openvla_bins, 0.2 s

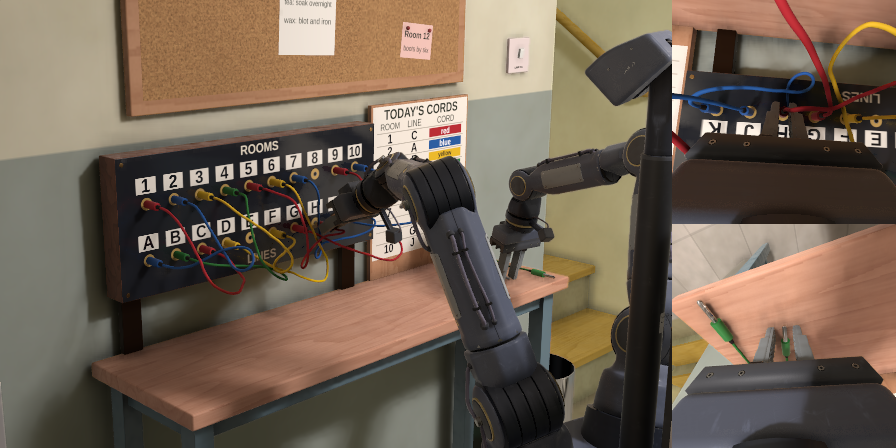R 381 112 2121, -14 89 44, -84 13 -53, 25. L -13 5 1888, -57 41 71, -72 16 -68, 12. Base. Camera 630, 0 -97 -24

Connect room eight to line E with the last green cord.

128 128 128 128 128 128 58 121 126 134 128 128 128 1 128 128 128
